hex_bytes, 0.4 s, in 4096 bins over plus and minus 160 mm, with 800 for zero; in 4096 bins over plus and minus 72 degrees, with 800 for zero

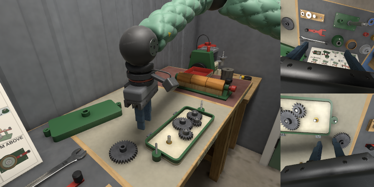R -7 275 372, 0 100 0, -44 0 -90, 33. L -271 91 142, 0 100 0, -71 0 -70, 110. Camera 366, -3 45 89, 100 7 0

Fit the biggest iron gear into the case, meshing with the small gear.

602A4791280A800822B3B8048078028008007FF000
